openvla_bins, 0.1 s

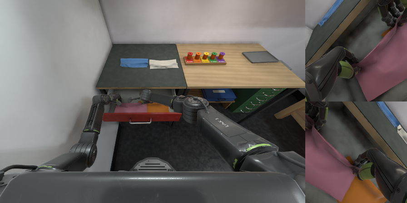R -73 10 837, 1 61 79, -25 -77 59, 0, tips 15 42 122, 21 57 124, 4 58 124, -12 53 122, -28 55 109. L -261 16 837, 1 54 84, -25 81 -53, 0, tips 15 -43 122, 22 -56 125, 4 -56 124, -12 -52 122, -28 -54 109. Base. Head 0 54. Camera 1407, 0 -58 -81

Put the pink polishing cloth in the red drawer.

128 128 129 128 128 128 0 128 128 128 128 128 128 128 128 128 128 128 128 128 128 128 128 128 130 127 127 128 0 128 128 128 128 128 128 128 128 128 128 128 128 128 128 128 128 128 128 128 128
